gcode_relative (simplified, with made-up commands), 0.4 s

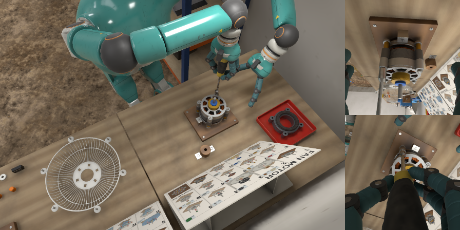R 473 40 244, 1 0 -100, 97 25 1, 15, tips 0 -16 145, 12 15 146, -12 16 146. L 527 108 134, -13 -56 -82, 97 -24 1, 126, tips 0 75 146, 12 -74 147, -12 -74 147. Base. Camera 762 -419 930, -36 30 -88, 68 73 -3

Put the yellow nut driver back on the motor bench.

T1 G91 G1 X0.3 Y0.0 Z0.0 A0.0 B0.0 C-0.9 S0.5
